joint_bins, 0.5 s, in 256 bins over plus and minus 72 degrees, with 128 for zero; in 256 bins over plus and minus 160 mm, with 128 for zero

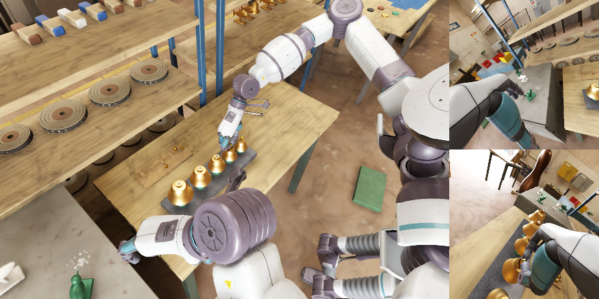R joints 142 53 -131 112 -61 32 146, 654 -160 132, -1 0 -100, 32 95 0, 0, tips 24 43 133, 27 70 135, 9 56 78. L joints 107 75 -44 123 75 -102 54, 594 399 437, 0 -1 -100, -97 -24 0, 119, tips 21 14 152, 30 -130 154, 6 -130 154. Torso joints 439. Base. Camera 445 544 992, 20 -61 -77, -94 -34 3

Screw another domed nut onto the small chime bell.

112 127 148 116 147 156 78 12 128 122 129 128 134 129 128 128 128 128 128 128 128 128 128 128 255 128 128 128 128 128 128 128 128 128 128 128 128 128
